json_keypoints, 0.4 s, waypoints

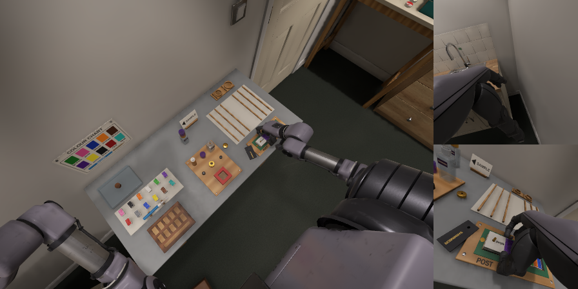R 297 -462 22, 1 12 -99, 98 -18 -1, 18, tips 15 23 108, 23 68 110, 5 45 63, -12 43 56, -28 40 51. L 509 394 335, 40 14 -91, 12 -99 -10, 96, tips 15 12 123, 26 -105 124, 5 -106 125, -16 -106 122, -40 -102 103. Base. Camera 200 -40 887, 26 -26 -93, -71 -71 0
{"right": {"points": [295.7, -476.3, 141.4, 278.3, -459.1, 22.4, 315.7, -465.8, 22.0], "thumb": [14.9, 23.5, 108.4], "index": [22.8, 68.0, 109.6], "middle": [5.0, 45.0, 63.3], "ring": [-11.8, 43.0, 55.8], "little": [-27.7, 39.9, 51.3]}, "left": {"points": [461.8, 377.1, 443.6, 516.6, 336.5, 329.1, 502.3, 451.0, 340.3], "thumb": [15.0, 12.0, 123.1], "index": [25.9, -105.4, 124.4], "middle": [5.0, -106.2, 125.3], "ring": [-16.1, -106.4, 121.7], "little": [-39.7, -102.0, 103.2]}, "base": [0.0, 0.0, 0.000]}

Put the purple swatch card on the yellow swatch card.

{"right": {"points": [295.9, -475.4, 139.6, 278.3, -458.1, 20.7, 315.7, -464.8, 20.2], "thumb": [14.9, 22.5, 108.4], "middle": [5.0, 45.0, 63.2], "little": [-27.5, 40.0, 51.2]}, "left": {"points": [461.7, 377.3, 443.7, 516.5, 336.7, 329.2, 502.1, 451.3, 340.5]}, "base": [0.1, -0.1, 0.000]}
